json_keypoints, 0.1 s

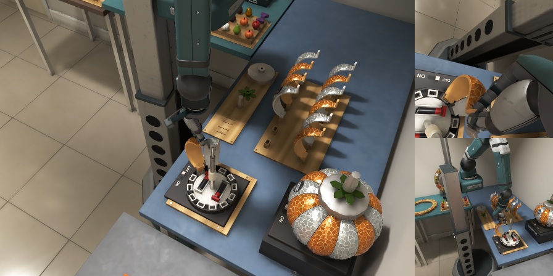R 172 -318 194, 40 -14 -91, -67 63 -40, 0, tips 16 35 125, 17 51 125, 7 45 63. Base. Camera 419 -863 978, -23 56 -79, 92 38 0
{"arm": {"points": [124.7, -301.1, 303.1, 179.2, -324.7, 198.4, 165.7, -312.2, 190.5], "thumb": [15.6, 34.7, 124.9], "index": [16.6, 51.2, 125.3], "middle": [6.7, 44.7, 62.9]}, "base": [0.0, 0.0, 0.000]}

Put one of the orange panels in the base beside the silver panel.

{"arm": {"points": [133.1, -306.3, 297.3, 186.7, -330.3, 192.2, 173.2, -317.8, 184.4], "thumb": [17.1, 46.1, 121.7], "index": [17.6, 43.3, 122.3], "middle": [6.7, 44.8, 62.9]}}
